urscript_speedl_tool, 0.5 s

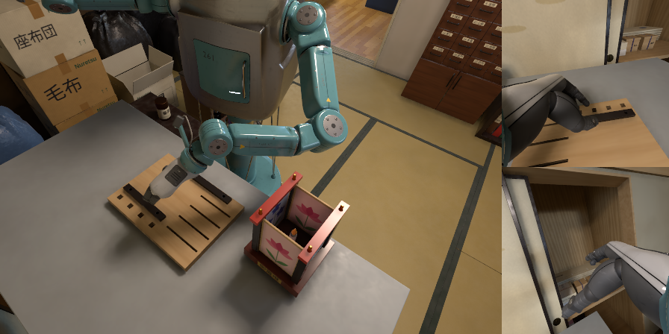R -507 210 622, -14 45 -88, -93 -36 -4, 96, tips 15 -12 123, 21 106 124, 4 106 125. L -222 590 410, -51 82 26, 46 0 89, 15, tips 15 -26 125, 16 -69 126, 6 -43 74. Base. Camera 690, 2 77 64, 100 -3 0

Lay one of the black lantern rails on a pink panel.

speedl(in_tool([0.000, 0.000, 0.000, 0.00, 0.00, 0.00]), a=5) # right
rq_move(0) # right
set_thumb([0.000, 0.000, 0.000]) # right
set_index([0.000, 0.000, 0.000]) # right
set_middle([0.000, 0.000, 0.000]) # right
speedl(in_tool([0.035, -0.020, 0.092, -0.22, 0.01, 0.31]), a=5) # left
rq_move(214) # left
set_thumb([0.000, 0.000, 0.000]) # left
set_index([0.000, 0.000, 0.000]) # left
set_middle([0.000, 0.000, 0.000]) # left
set_base([0.000, 0.000, 0.000])
